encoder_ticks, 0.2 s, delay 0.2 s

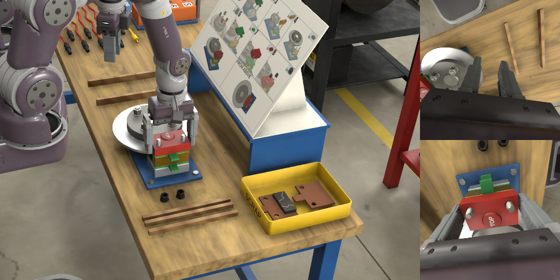R joints -15 17 49 94 0 20 -72, 383 -103 92, 0 0 -100, -100 4 0, 94. L joints -3 0 35 118 0 27 -30, 332 176 190, 0 0 -100, 54 84 0, 31. Torso joints 749. Base. Camera -112 -1325 1070, 35 72 -59, 91 -40 6
1878,2242,2601,3116,2046,2280,1224,94,2017,2050,2446,3395,2049,2351,1706,31,749,0,0,2048

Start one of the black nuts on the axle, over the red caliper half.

1888,2154,2566,3172,2046,2346,1294,94,2017,2049,2446,3395,2049,2351,1706,31,749,0,0,2048
